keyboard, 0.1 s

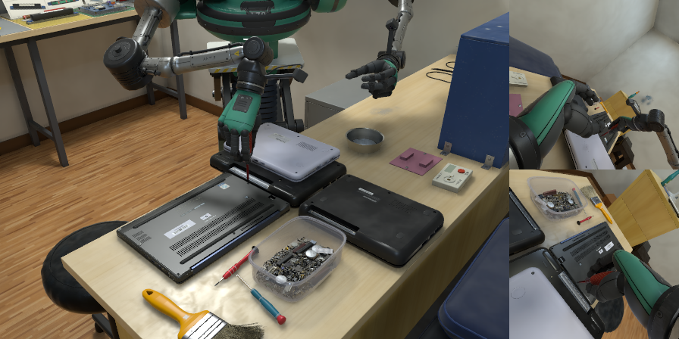R -29 489 884, -2 99 12, -40 10 -91, 9, tips 15 33 124, 24 59 126, 6 56 124, -10 43 56, -22 42 51. L 239 377 1042, -89 2 -46, -46 3 89, 42, tips 15 -18 124, 23 -75 126, 6 -75 125, -10 -40 66, -21 -39 60. Base. Camera 584, -1 51 86, 100 2 0

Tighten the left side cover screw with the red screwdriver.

R> r3 w1 x9
